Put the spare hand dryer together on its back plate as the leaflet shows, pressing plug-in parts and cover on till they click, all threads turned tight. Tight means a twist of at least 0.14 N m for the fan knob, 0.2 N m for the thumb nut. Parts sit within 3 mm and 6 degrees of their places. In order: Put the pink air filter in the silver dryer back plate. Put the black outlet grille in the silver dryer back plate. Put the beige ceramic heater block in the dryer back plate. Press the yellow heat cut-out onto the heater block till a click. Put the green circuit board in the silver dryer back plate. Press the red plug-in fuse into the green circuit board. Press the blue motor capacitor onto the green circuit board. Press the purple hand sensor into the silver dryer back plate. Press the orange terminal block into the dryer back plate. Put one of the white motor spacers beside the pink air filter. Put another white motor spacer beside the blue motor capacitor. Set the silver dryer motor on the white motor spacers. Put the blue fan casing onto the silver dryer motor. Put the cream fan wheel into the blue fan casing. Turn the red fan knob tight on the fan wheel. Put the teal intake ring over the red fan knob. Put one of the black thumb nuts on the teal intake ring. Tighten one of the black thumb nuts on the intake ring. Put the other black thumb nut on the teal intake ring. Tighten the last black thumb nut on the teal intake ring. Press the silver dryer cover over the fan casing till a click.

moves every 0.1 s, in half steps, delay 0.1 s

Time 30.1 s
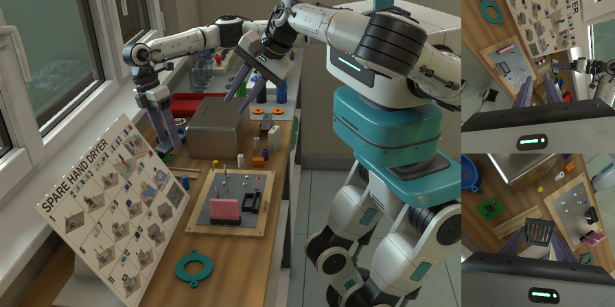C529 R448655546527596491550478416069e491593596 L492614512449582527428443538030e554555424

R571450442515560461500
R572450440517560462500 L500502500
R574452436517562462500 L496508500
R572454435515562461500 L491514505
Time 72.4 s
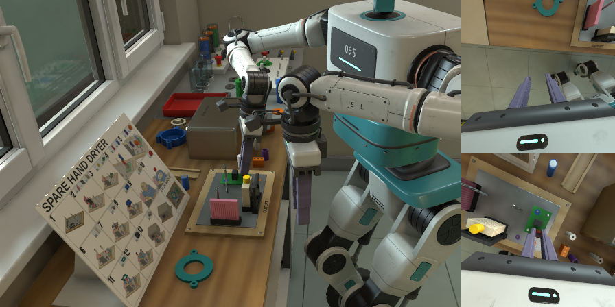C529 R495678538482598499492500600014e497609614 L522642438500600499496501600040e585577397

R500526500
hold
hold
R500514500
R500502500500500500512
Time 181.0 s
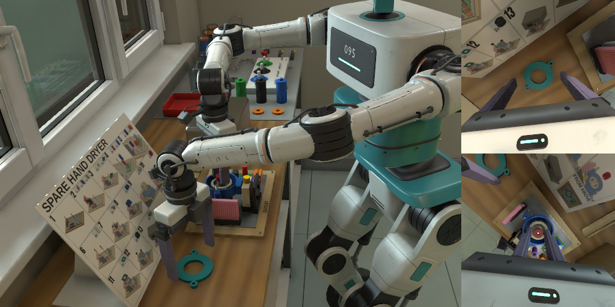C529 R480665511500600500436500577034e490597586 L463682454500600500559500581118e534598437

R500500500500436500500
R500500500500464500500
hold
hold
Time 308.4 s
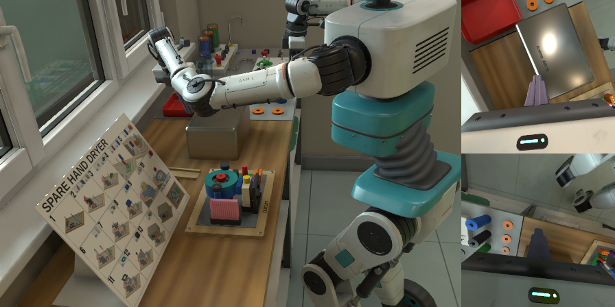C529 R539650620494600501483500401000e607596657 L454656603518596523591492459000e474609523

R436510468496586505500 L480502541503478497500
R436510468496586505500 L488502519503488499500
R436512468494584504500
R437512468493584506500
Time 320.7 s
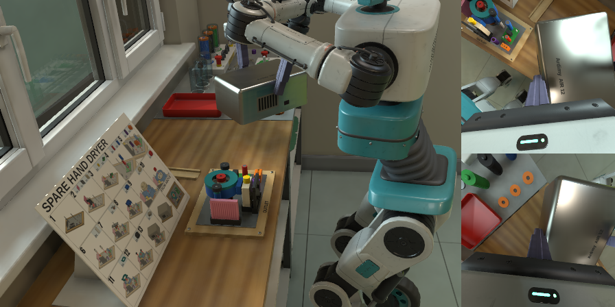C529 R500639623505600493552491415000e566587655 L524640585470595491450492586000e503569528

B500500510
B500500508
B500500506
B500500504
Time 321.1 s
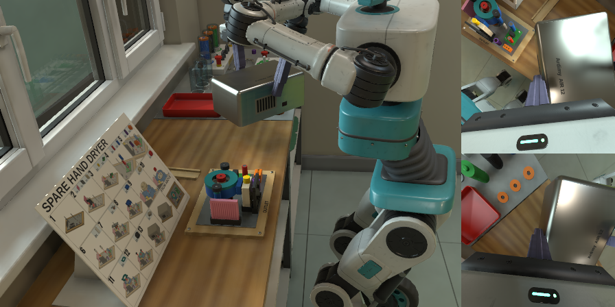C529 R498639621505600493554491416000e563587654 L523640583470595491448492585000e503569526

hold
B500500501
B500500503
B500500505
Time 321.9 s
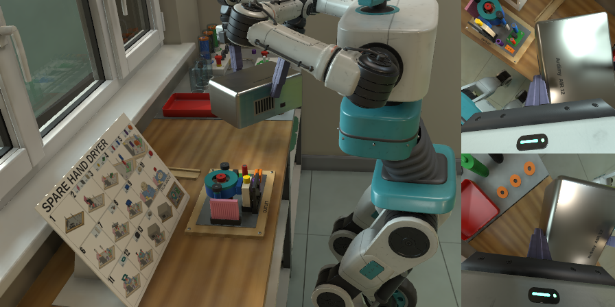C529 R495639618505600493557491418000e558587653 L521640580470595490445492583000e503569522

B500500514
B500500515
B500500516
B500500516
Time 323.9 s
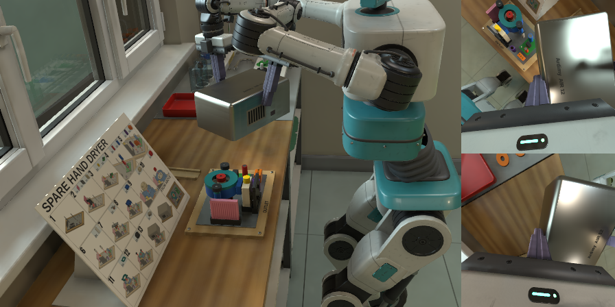C529 R482639599506600494570491429000e538587644 L514640566472595485432492573000e506569506

B500500508
B500500509
B500500511
B500500513
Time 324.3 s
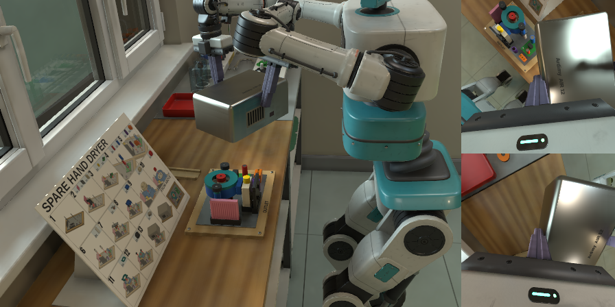C529 R480639595506600494572491431000e535587643 L513640564473595484430492571000e507569504

B500500514
B500500515
B500500516
B500500517
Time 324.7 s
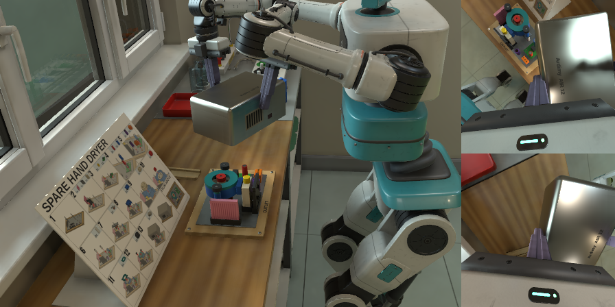C529 R477639591507600495575491434000e531587640 L512640561473595483427492568000e508569501

B500500517
B500500517
B500500516
B500500516
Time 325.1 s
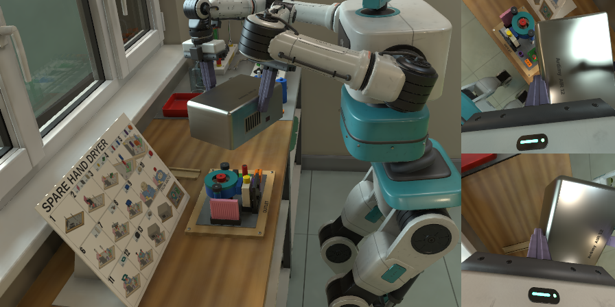C529 R474639584507600495579491439000e525587636 L510640555474595481423492564000e510569495

B500500515
B500500514
B500500512
B500500511
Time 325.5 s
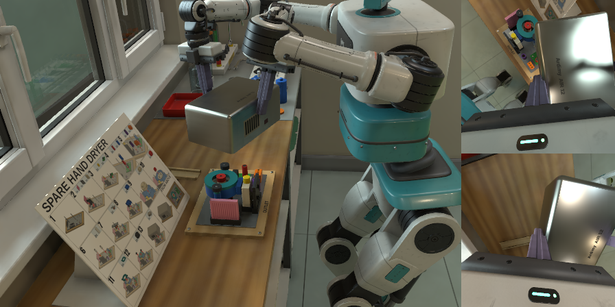C529 R472639578507600495581491442000e520587633 L509640552475595480421492560000e512569491

B500500509
B500500507
B500500505
hold
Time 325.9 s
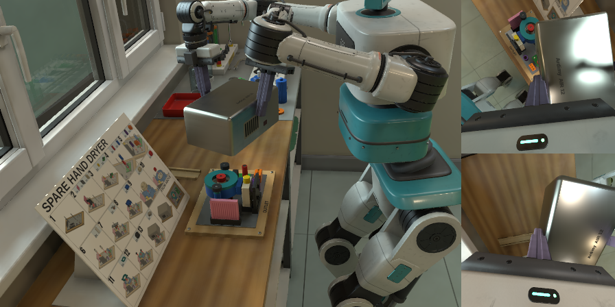C529 R471639575507600495582491444000e518587631 L509640550476595480419492558000e513569489

hold
B500500502
B500500504
B500500506
B500500508
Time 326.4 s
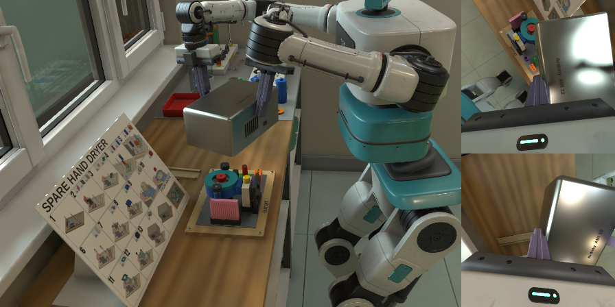C529 R471639574507600495583491445000e517587630 L509640549476595480419492558000e513569489

B500500510
B500500512
B500500513
B500500514
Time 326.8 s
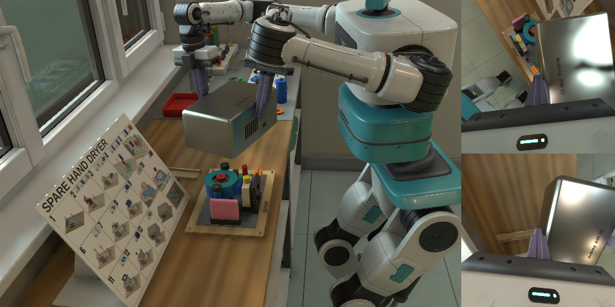C529 R469639570507600496585491447000e513587627 L508640546477595479417492555000e515569485

B500500515
B500500517
B500500517
B500500517
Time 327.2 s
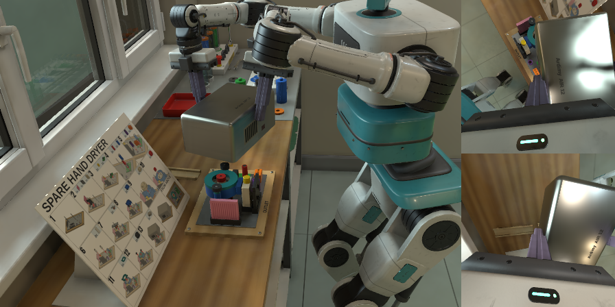C529 R468639564508600496587491452000e509587623 L508640542478595478414492551000e517569481

B500500517
B500500516
B500500515
B500500515
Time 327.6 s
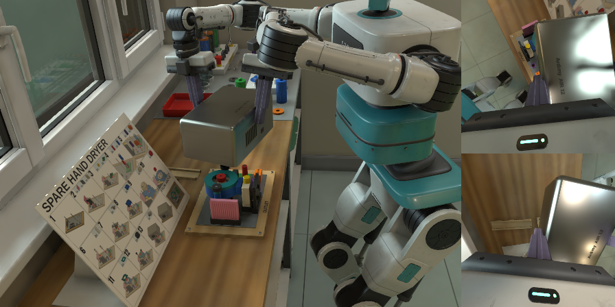C529 R466639557508600497589491456000e504587618 L507640537479595477412492547000e520569477

B500500514
B500500512
B500500510
B500500508
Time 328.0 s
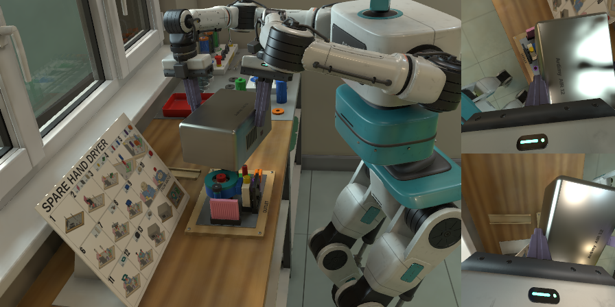C529 R465639552508600497591491460000e501587615 L507640533480595476410492543000e522569474

B500500506
B500500505
hold
hold
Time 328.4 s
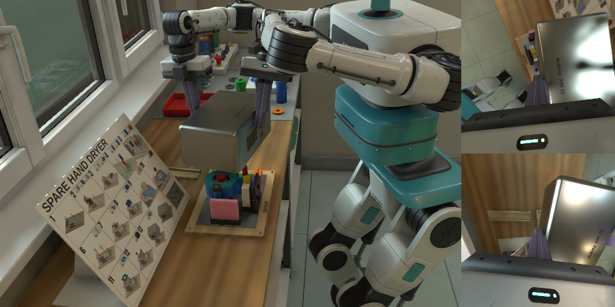C529 R465639549508600497592491461000e500587613 L507640532480595475409492541000e523569473

B500500502
B500500505
B500500507
B500500508
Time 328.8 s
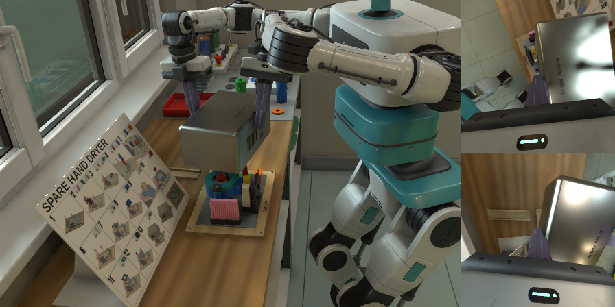C529 R465639548508600497592491462000e499587612 L507640531480595475409492540000e524569472

B500500510
B500500513
B500500514
B500500515
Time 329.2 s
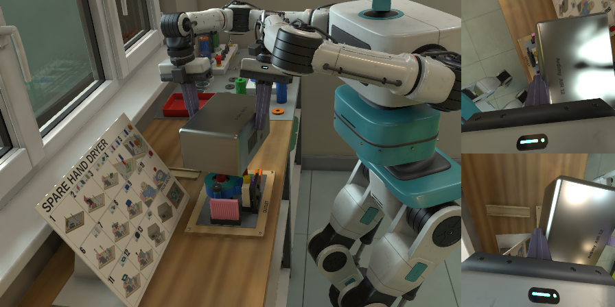C529 R464639543508600497593491465000e496587608 L507640528481595474408492537000e526569470

B500500516
B500500516
B500500516
B500500517
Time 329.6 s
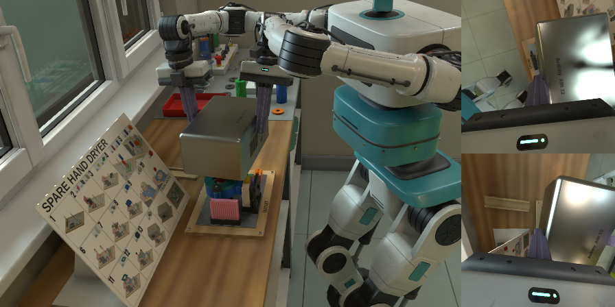C529 R464639538508600498595491469000e493587604 L507640524482595474406492533000e528569467

B500500517
B500500516
B500500515
B500500514
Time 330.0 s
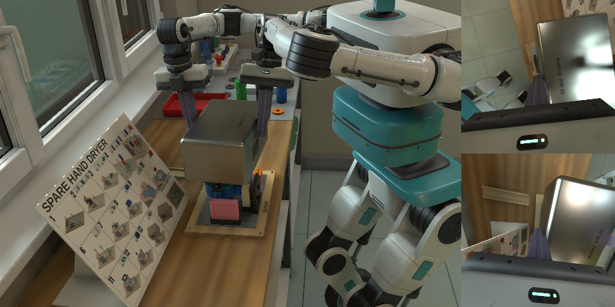C529 R464639530508600498596491475000e489587598 L508640519484595473404492528000e533569463

B500500512
B500500510
B500500509
B500500507
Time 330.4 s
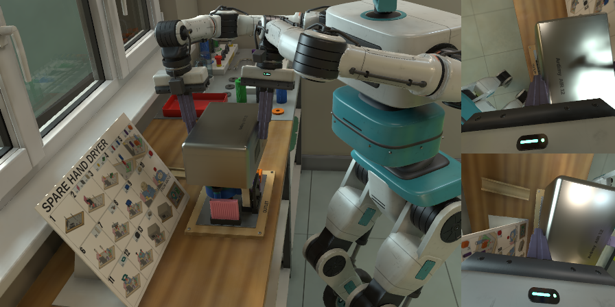C529 R464639525508600498597491478000e487587594 L509640516485595472403492525000e535569461

B500500505
hold
hold
hold
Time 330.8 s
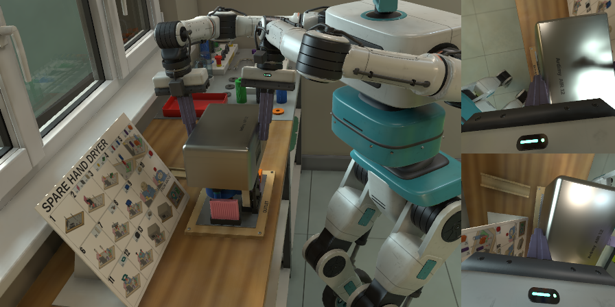C529 R464639524508600499598491480000e486587593 L509640514485595472403492523000e536569460

R509502493 L491500500500498504500
R510506491498496495500 L492504499
R509512489498494495500 L493510497500498504500
R510516487 L493514495500496504500
R509522489499496497500 L493518497
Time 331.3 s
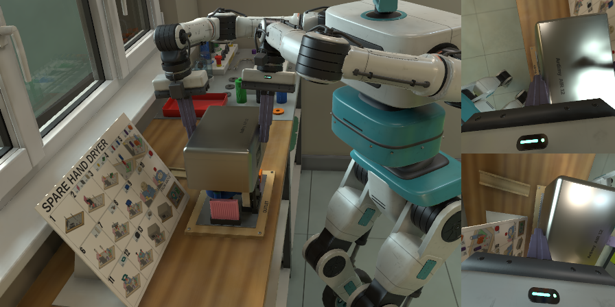C529 R464642522509600498598490482000e486588592 L509642514486595471403492522000e535571460

R509524493 L492520499
R511520496 L491518500
R510512498 L491512500
R510504498
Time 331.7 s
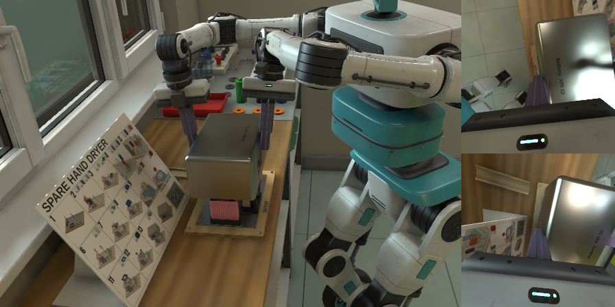C529 R464647522509600498598491482000e486590592 L509647513486595471403492521000e535573460

R510500498
hold
hold
R508508497 L490508502
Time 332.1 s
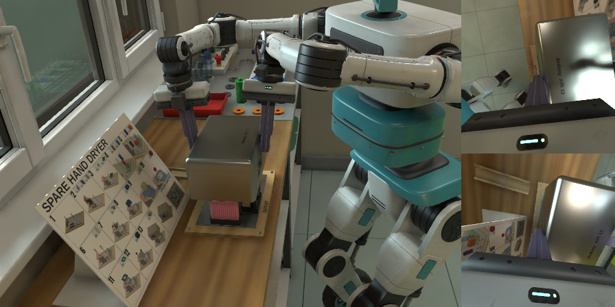C529 R464648522509600498598491482000e486591592 L509648513486595471403492521000e534573460

R510522498 L491520500
R510538498 L491534500
R510548498 L491544500
R510552498 L490550502
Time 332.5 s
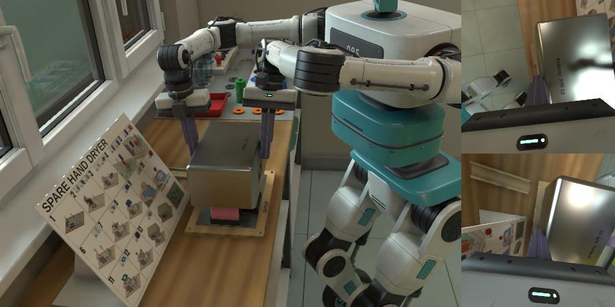C529 R464655522509600498598491483000e486594592 L509655513486595471403492521000e534578460

R508552497 L491550500
R510544498 L491542500
R510534498 L491532500e498510505
R510526498 L490524502
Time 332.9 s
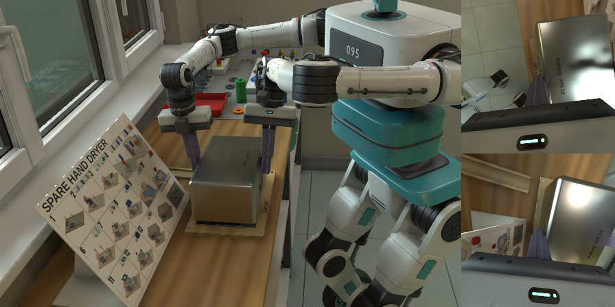C529 R464666522509600498598491483000e486599593 L509666513486595472403492521000e533583461

R510520498 L490518502
R510514498 L491512500
R510508498 L490508502500500504500
R508510497
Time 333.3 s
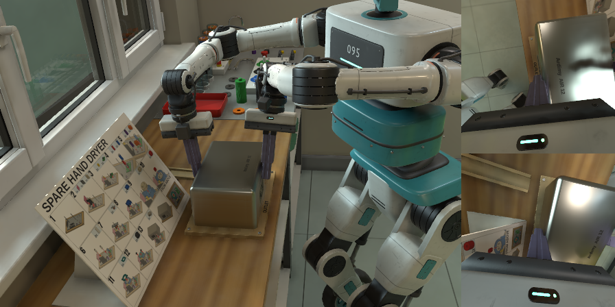C529 R464668521509600498598491483000e487600592 L509668513485595471403491521000e532584462

L488508501
hold
hold
R514510497 L484506502
R517512496 L481508503
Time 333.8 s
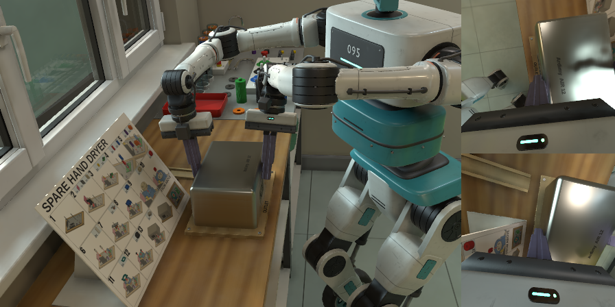C529 R464668521509600498598491482000e487600592 L509668513486594471403492521000e532584462

R519516497 L480512502
R519522495 L480518502
R519526495 L480522502
R519528497 L480524502
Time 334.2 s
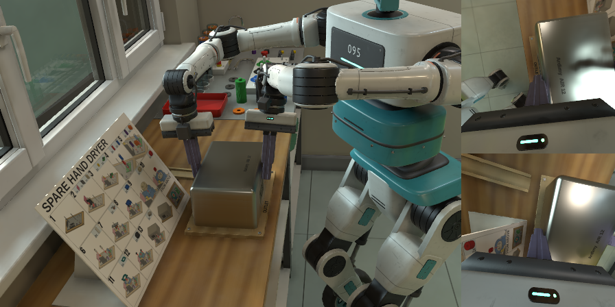C529 R464668521507600498598492482000e487600593 L510669513486594470402492521000e532585462

R519528497 L480524502
hold
hold
hold
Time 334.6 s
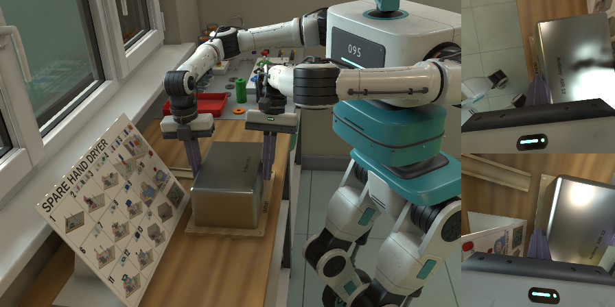C529 R464669521507600497598492482000e487601593 L510669513485594470403491521000e532585462

R516520498 L481522503
R513516499501498492500 L484518502
R505510502 L492510499
R496500505502500495500 L502502496504502502500
R483486508 L513490495
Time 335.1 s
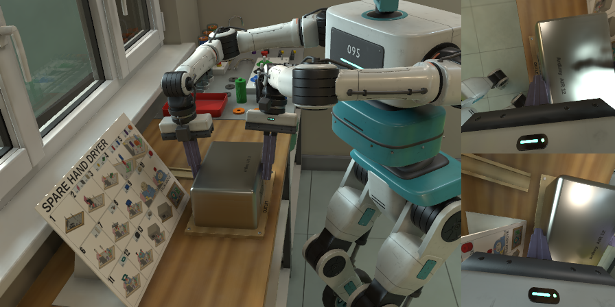C529 R464670522510599498598490482000e487601592 L510669513485595471403491521000e532585461

R472468505 L527474494
R472452505 L530454496499502502500
R475440507 L527440494e508460486
R476432505 L522432494500500500500e510456487
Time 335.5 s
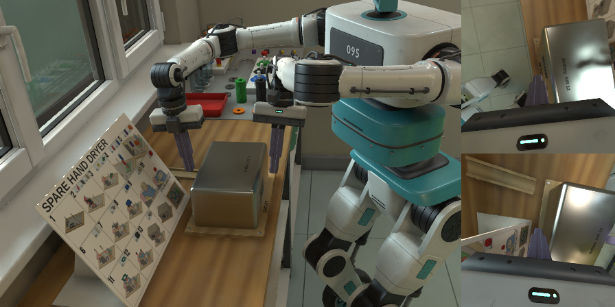C529 R458660523510599498598489482000e486596591 L516660512484595472403490522000e534579458

R479428504500500500540 L519430495500500500540e511460490
R483430504500500500540 L517430496500500500540e511462490
R486434503500500500540 L514434497499500497540e511464494
R491450500500500500540 L510450498499500497540e510468498
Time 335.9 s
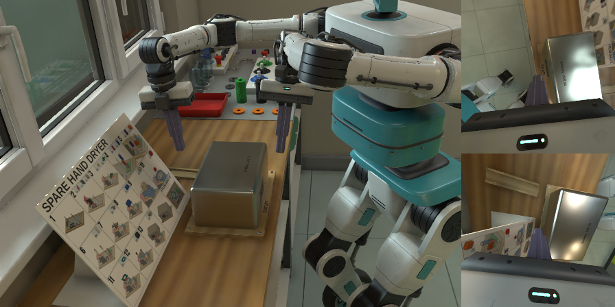C529 R454646524510599498598489482009e486591589 L519646511483595473403489522000e536572456

R496470500500500500540 L504470500500500500540e508474501
R497488501500500500540 L502486501500500500540e505482502
R499498502500500500531 L502498501500498500540
L500502500500498500531
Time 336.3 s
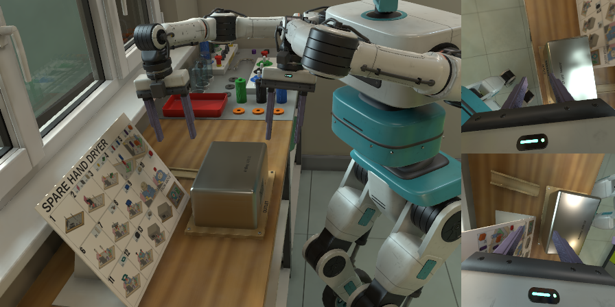C529 R453640524511599498598489482089e486587588 L520640511484595472403490522070e538566455

hold
hold
hold
hold
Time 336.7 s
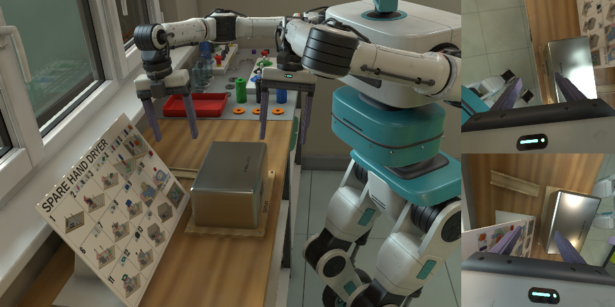C529 R453640524510599498598489482090e486587588 L520640511484595472403490521090e538566456

hold
hold
hold
hold
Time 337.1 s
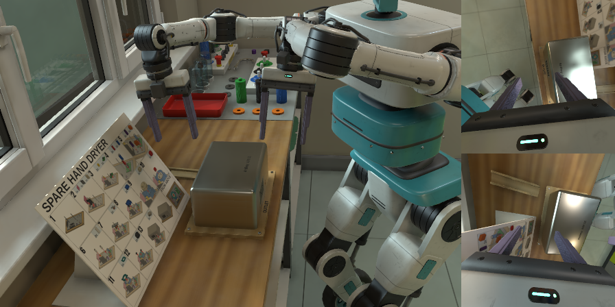C529 R453640524510599498598489482090e486587588 L520640511484595472403490521090e538566456

done
